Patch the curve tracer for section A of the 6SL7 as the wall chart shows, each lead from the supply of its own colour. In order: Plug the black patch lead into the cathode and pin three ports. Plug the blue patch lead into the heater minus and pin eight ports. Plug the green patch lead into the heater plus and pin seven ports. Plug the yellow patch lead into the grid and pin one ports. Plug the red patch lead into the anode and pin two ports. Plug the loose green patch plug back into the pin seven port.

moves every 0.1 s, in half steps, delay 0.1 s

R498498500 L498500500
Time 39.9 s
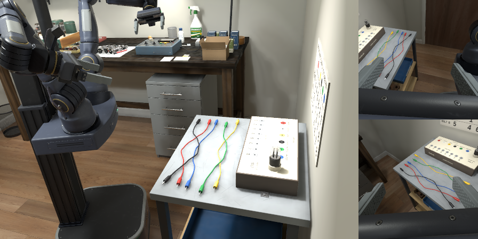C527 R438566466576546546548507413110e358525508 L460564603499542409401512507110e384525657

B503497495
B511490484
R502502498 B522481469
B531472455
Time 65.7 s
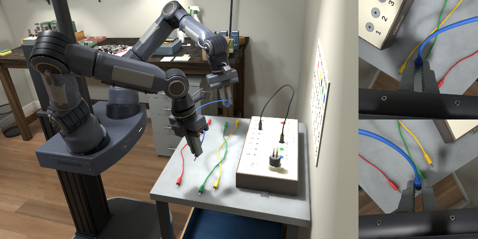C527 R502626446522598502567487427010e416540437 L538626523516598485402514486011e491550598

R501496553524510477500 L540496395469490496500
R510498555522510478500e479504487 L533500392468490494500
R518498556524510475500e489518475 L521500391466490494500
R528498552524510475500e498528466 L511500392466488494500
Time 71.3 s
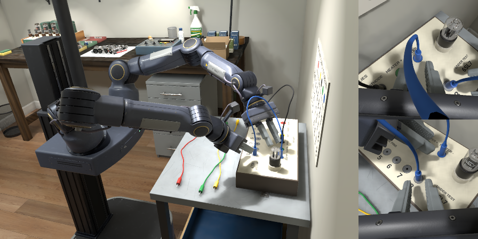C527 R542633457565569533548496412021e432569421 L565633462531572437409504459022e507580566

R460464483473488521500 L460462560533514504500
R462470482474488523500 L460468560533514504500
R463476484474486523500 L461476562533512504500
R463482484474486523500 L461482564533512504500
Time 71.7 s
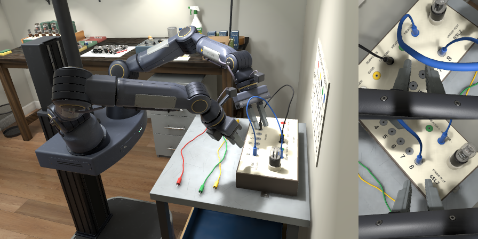C527 R534626452550584523557489419021e429558426 L557625475524585454405511471022e503570570

R463486486474488523500 L462488568533514504500
R465494486475488521500 L462496570533514504500
R465500486475488521500 L465500574533514504500
R465506484474486523500 L465506576535514504500
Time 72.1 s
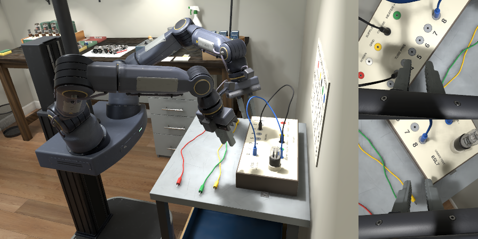C527 R526623449533594510567484428021e430553431 L549622490519595474403515483022e500562574

R465510486474486523500 L467512577535512504500
R465516486474488523500 L469518577535512504500
R465518486474488523500 L473520576533514504500
R465524486473488521500 L477524573533514504500
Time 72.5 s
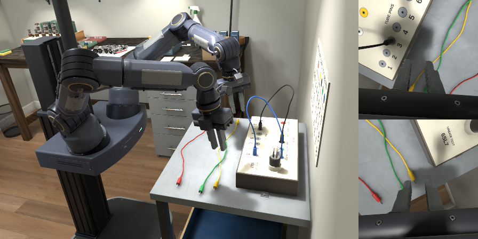C527 R518626445513599492578484439021e435551436 L542625508516599501401516499022e498557578

R465530486473488521500 L479530575533512504500
R465532488476488523500 L480534571533512504500
R467534488476486523500 L484536568533514502500
R471538487473486521500 L487538561533514502500
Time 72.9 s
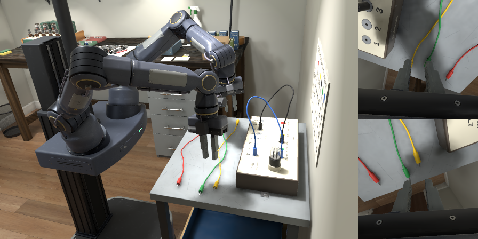C527 R510633442498596473586488450021e440552439 L538632524515596524401512512022e497557579

R474540489473488521500 L488540555533512504500
R476542492474488523500 L491542548533512504500
R480542493474488523500 L493542540533512502500
R485540495473488521500 L495542527533512502500
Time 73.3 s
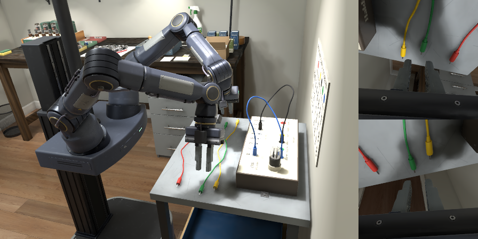C527 R505641440487589457591493459021e446555442 L537640535516589543403506523022e499559576

R489538498475488519500 L495538517531512502500
R496522499486492511500 L498522509518508501500
R498506500
hold
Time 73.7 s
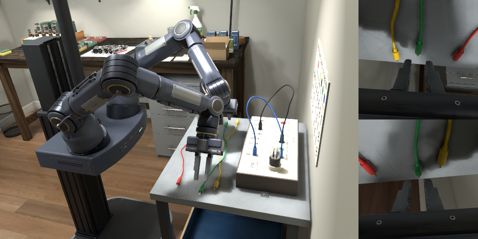C527 R504649439480579442595500467021e454561447 L536648539519579559405500531022e501564569

R498498502500500500500
hold
hold
L498500500
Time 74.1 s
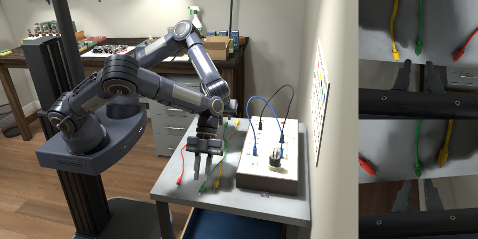C527 R504649439480579442595500468021e454561447 L536648539519579559405500531022e501564569

L500500500
L500500500
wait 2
R497516496 L498516498
R497534492 L498534498
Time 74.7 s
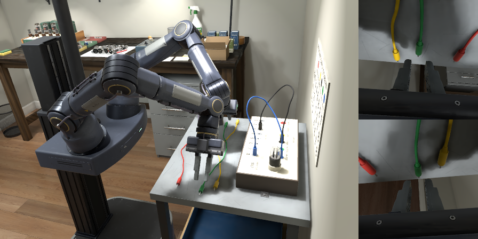C527 R504649439480579442595500468021e454561447 L537648539519579559405500531022e501565569

R497536492 L498534500
R498526498 L498526500
R498512502 L496514501
hold
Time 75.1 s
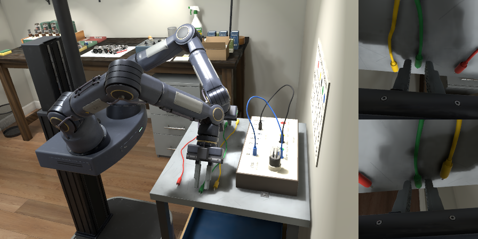C527 R503656438480579442595500468021e457565446 L536656538519579559405500531022e502569567

R498498500
R498498500500502500478 L500498500500500500478
hold
R498498500500500500500
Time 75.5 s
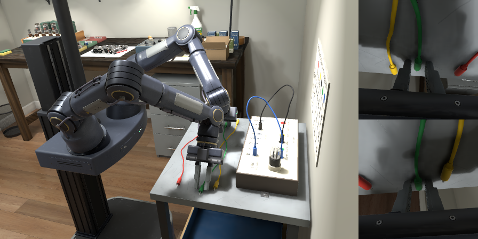C527 R503656438479579442594500467021e457565446 L536656538519579559405500531022e502569567

hold
hold
hold
hold
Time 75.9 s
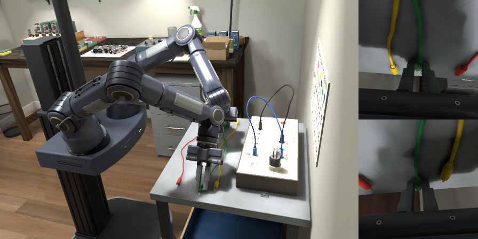C527 R503656438479579442594500467011e456565446 L536656538519579559405500531011e502569567

hold
R498476502507506493500 L498476500489496498500
R498454502511510484500 L498454500481490497500
R498448500516514479500 L496448503475488496500
R500452500518516476500 L500452502471486495500
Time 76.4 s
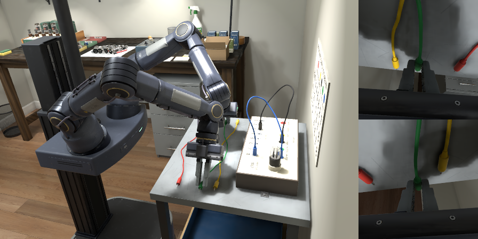C527 R503650438483583447592495462011e450558443 L536650538518583552404504527011e500563574

R504454499520518474500 L504452499468486494500
R508456499520518474500 L508454497468486494500
R512460498520518474500 L511458492469486496500
R518462497520518474500 L516462487469486496500
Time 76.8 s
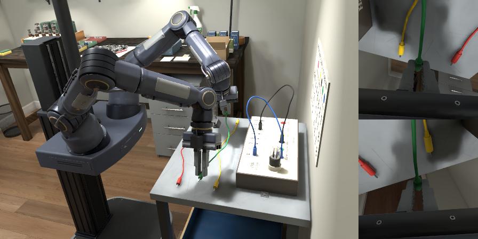C527 R504641437493591460585485450011e441553439 L537641538517592535402512516011e497556583

R524464498520518474500 L519464482468486494500
R528466499520518474500 L522464478468486494500
R530470499520518474500 L524468475469486496500
R532472498520518474500 L528472473471486495500
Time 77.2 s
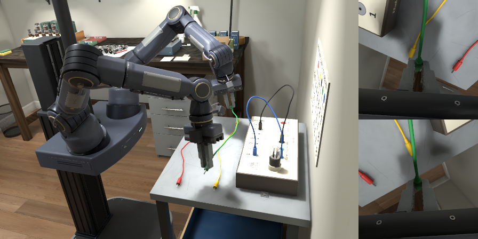C527 R511633437509597476572477434011e432549436 L543632533518598511402518500011e494553592

R531474504518518474500 L532474464470486493500
R531476513519518472500 L538476450468486494500
R525482524519518472500 L545480437468486494500
R520486533520518474500 L555482425468486494500
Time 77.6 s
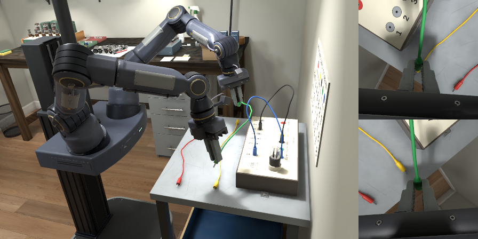C527 R517628437524596486559474423011e429548434 L549627525521598494403520486011e495554593

R518490541520516474500 L556486417468486494500
R517492550520516474500 L558490408468486494500
R520496555520518474500 L553494403468486492500
R527498556520518474500 L546498398468486492500
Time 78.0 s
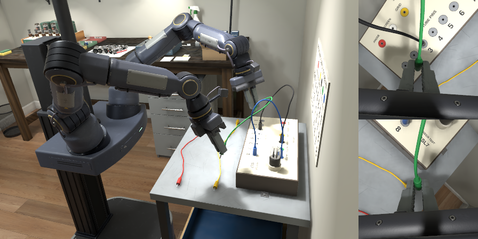C527 R522626447543590496540476412011e425546435 L563624504527592471406517470011e502564583

R533500557518516474500 L537498400468486494500
R540502554518518474500 L529498403468486494500
R548502550519518472500 L520498409468486492500
R551500544519518472500 L512498419468486492500
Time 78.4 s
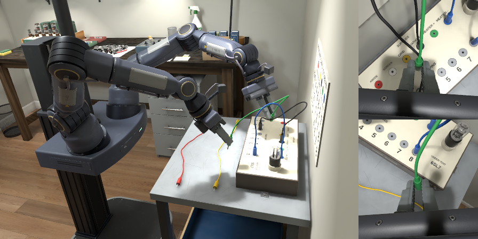C527 R531627459560580501524483404011e429544439 L571624483534582454411512456011e505571572

R545500534518516476500 L504498434470488493500
R539502525516514479500e533494539 L501498451475488494500
R536504518515514481500e533504526 L499500462477490494500
R533506514513514483500e531522501 L497504470479492496500
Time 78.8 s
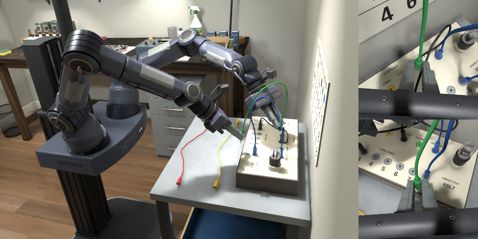C527 R540627465572569503512491401011e435543446 L572624470542571443416507447011e505573569

R533510512513512483500e529544470 L498508476479490496500
R534512508509510484500e528552464 L499516482483492497500
R534520506e533548478 L498530490
R528524507 L500538502
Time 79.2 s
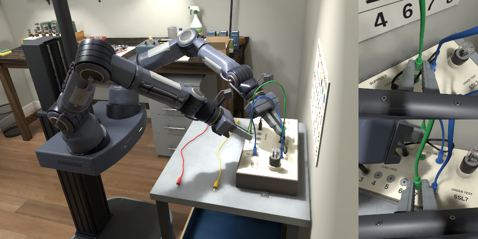C527 R548630468580560502503499400011e441550442 L572626464547560436420500441011e505574568

R515522505 L500536512
R504512501 L501524514
L499510508
L496502503
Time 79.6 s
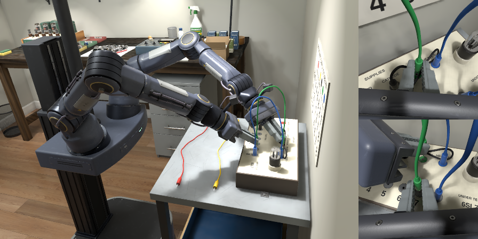C527 R552635468581559501502500400011e445556441 L573634465548560436420500441011e506576568

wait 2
R498498502
hold
R498498502
L496496501
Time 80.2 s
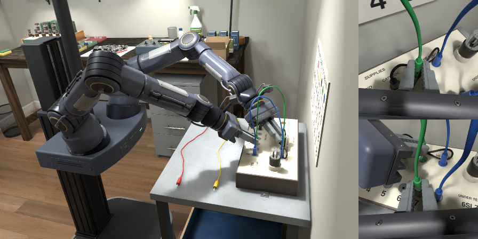C527 R552635468581559501502500400011e445556441 L573634466548560436420500441011e506576568

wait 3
L498498502
hold
hold
R498504500 L498506502
R498508500 L496512503
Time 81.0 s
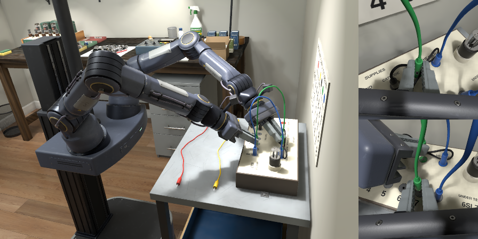C527 R552635468581559501502500400011e445556441 L572634466548560436420500441011e506576568

R498514500 L496518503
R498518500 L496518501
R498512500 L498512500
hold
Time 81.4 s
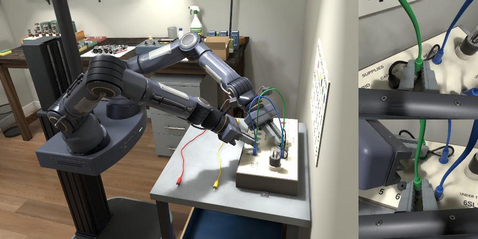C527 R552637468581559501502500400011e446558439 L572637466548559435420500441011e506577568

hold
hold
R498510502 L498512500500500500500
R498518502500500500500 L498514502
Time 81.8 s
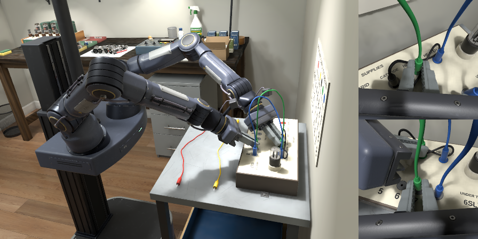C527 R552638468581559501502499400011e447559439 L572638466548560435420500441011e506578567

R498524502 L498522500
R498526502 L498528500
R498526502
hold
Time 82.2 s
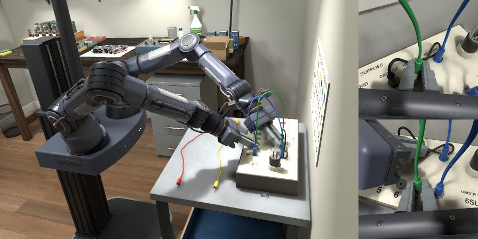C527 R552640468582557500501499400011e447563436 L572639466548558435420500441011e506578567

R498510502 L498510502
R498502502501498504511 L498504502502500502511
L498502502502500502500
R496502503500500502500
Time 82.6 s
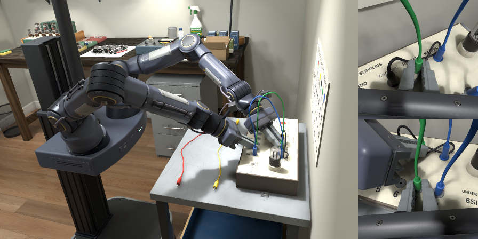C527 R552640468582558501502499400011e447562437 L572640466548558434419500441011e506578567

hold
hold
R498496500
hold
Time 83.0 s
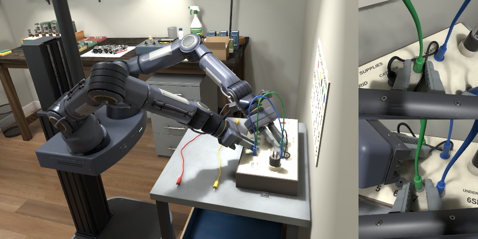C527 R552641468581558501502500400022e447562437 L572640466548559435419500441022e506578567

hold
hold
R486488501 L482480522
R471476499497498505500 L465460543e480434534
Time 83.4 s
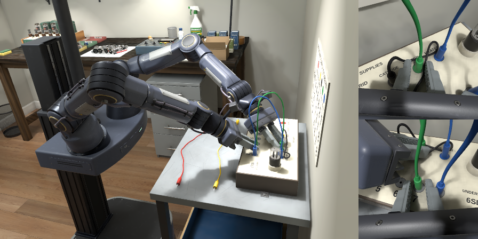C527 R552640468581559501502500400022e447562437 L572640466548559435419500441022e506578567

R461468499490492512500 L456442559e470418546
R461468497487486519500 L455442563e469428554
R468474494489488516500e484426578 L465454553504502501500e481458552
R481476495492492512500e489452561 L477468539509504502500e492484544
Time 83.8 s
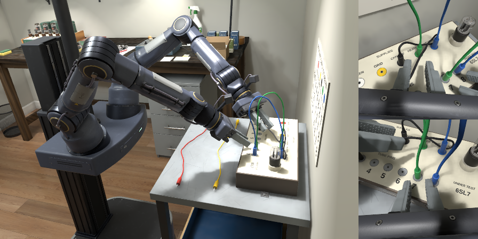C527 R544633467574567503510493401022e441545450 L563627480548560435419501441022e499559579

R487484494494494509500e491478528 L481476528509506502500e497496539
R489482496493494507500e487498486 L483476528509504502500e496496535
R483484495492492510500e482512457 L479474532511504502500
R476480490489488516500 L476466545519510503500
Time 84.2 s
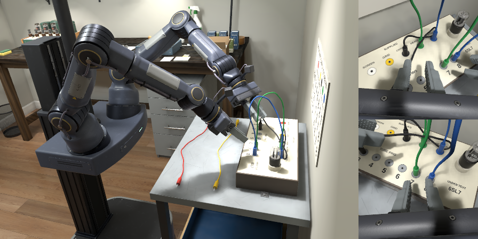C527 R541630466569572503516488402022e438542449 L559622487545565438417503444022e497557588

R469476487484484521500 L472460558527514505500
R469476485482482524500 L473460562532516506500
R472478483482480526500 L475466562532518506500
R474486480482482526500 L480476559532516506500
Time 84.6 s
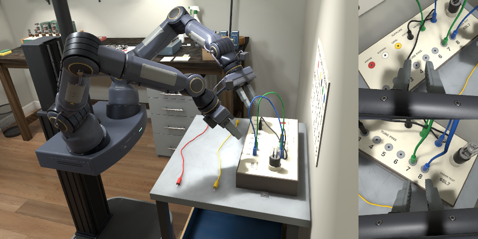C527 R535625463555583501531481407022e433545442 L554614500535579450411512456022e494554596

R476490478482482526500 L482480558534516506500
R476494478482480524500 L486486557534516506500
R476500478482482524500 L487494553532516506500
R478504478482482524500 L489502553532516506500
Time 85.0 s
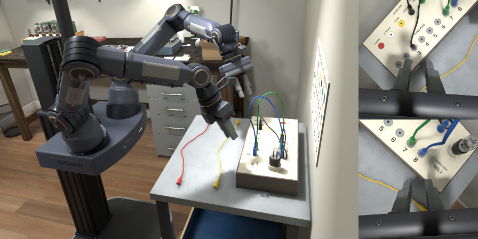C527 R530624458541591497546477414022e434546441 L551611511528589464407517468022e493552597

R480506477482482524500 L493508552534516506500
R479512475482482524500 L495516550533516504500
R477516476482482526500 L494522546531516504500
R478520478482484526500 L494528546532516506500
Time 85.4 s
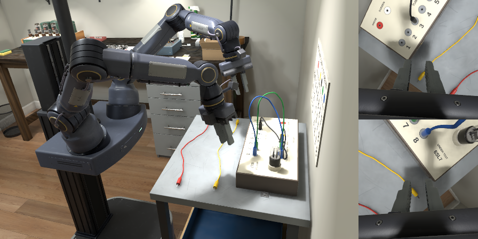C527 R526626453524596489562476425022e437548441 L550614522521596484403519485022e493552596

R478522478482484524500 L494532544532516506500
R478526478482482524500 L496536543533516504500
R478530480482482524500 L495542542533516504500
R480532481482482524500 L495548540532516506500
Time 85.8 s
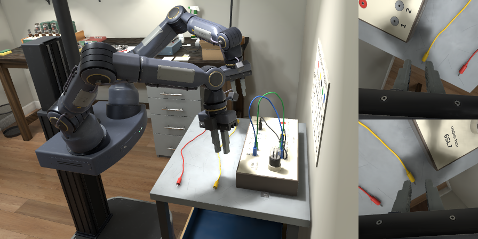C527 R521631448508597479575480437022e443551443 L550622531517598506401517501022e495553592

R481534483482482524500 L496550535532516506500
R481536485482482524500 L497552529531516504500
R481538487482482524500 L495556527531516504500
R486538488482482524500 L496558523531516504500
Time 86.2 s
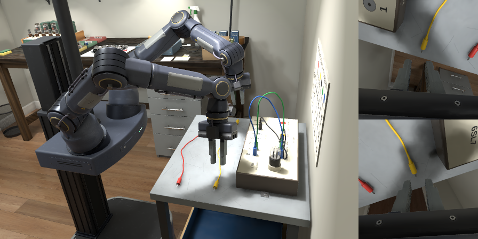C527 R517639445494594466586487451022e449555445 L549634538515595527402511517022e498558587

R488538492482482524500 L497558519533516504500
R491534494482484522500 L498554513531514504500
R494530499485486519500 L497550507527512505500
R496516501492492512500 L496528503514508501500
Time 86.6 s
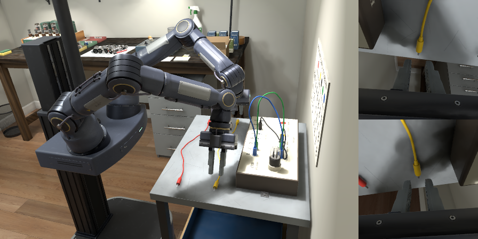C527 R515648443483587453593498463022e457561449 L549646542516587547404501530022e502565578

hold
R498498500 L498498502500500500500
L498498500
hold
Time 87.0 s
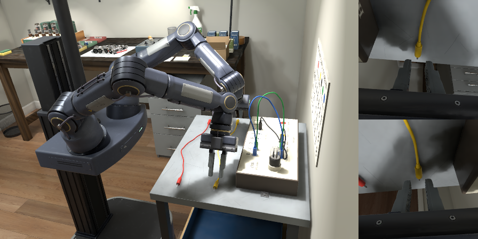C527 R515649443481585450594500466022e459564451 L549649542516585551405499532022e503567575

hold
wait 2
R498498498
hold
hold
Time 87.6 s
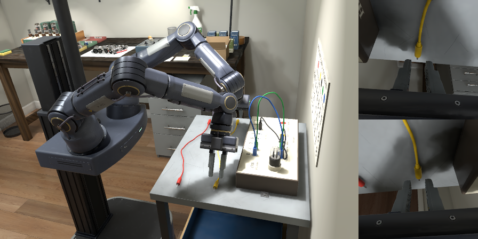C527 R515649443481585450594500465022e459564451 L549649542516585551405499532022e503567575

hold
R498516498 L500516500
R497532494 L500534500500500498500
R497534494 L500536500
R498524498 L498526500
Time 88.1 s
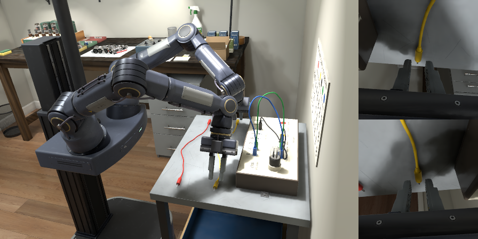C527 R515653442481585450594500465022e460565450 L549652542517585551405500532022e504569574

R496512501 L498512500
hold
hold
R498498502498500500478 L498498500500498500478
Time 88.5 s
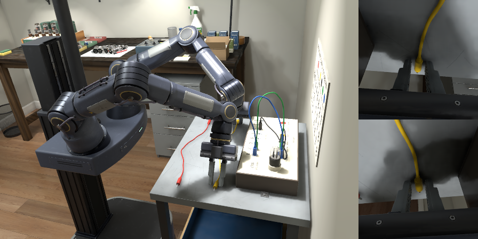C527 R515656442481585450594500465022e461567450 L549656542517585551405500532022e505571573

hold
hold
hold
hold
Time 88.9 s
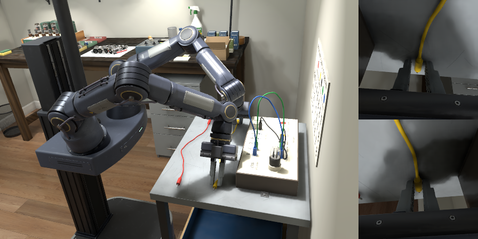C527 R515656442481584450594500465012e461567451 L549656542516585551405500531020e505571573

hold
hold
hold
R500476500507504493500 L498476500489498498500
R500454500514508485500 L498454500479492498500
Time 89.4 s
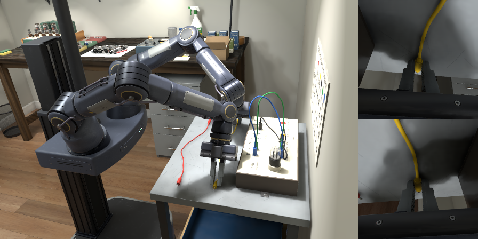C527 R515656442482585450594500465011e461567451 L549656542516585550405500531011e505571573

R496446501519512480500 L496446501473488497500
R498448500522514476500 L498450500469488496500
R500450502524514475500 L500452502469486496500
R503454506524514477500 L502454502467486496500
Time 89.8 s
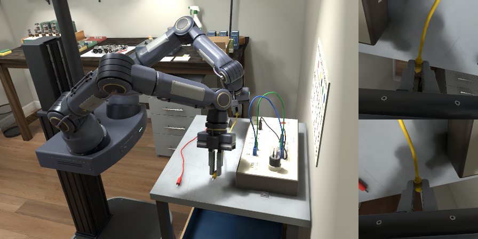C527 R515645442492593464589491456011e452559445 L549645542516593532403509522011e502563584

R506458511524514475500 L502456502467486496500
R507460515524514475500 L502460502467488498500
R509460519524516477500 L504464501467488498500
R512464522524516477500 L506466501467486496500
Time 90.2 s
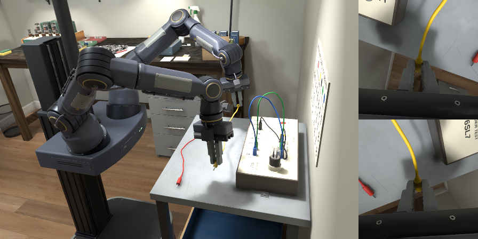C527 R517636444507598481582484444011e441553439 L550636542515598510401514509011e497557596

R515468528522514476500 L506468501467486496500
R516472532522514476500 L504470501469488496500
R523474536524514475500 L502474498469486496500
R530476543524514475500 L495478493467486496500
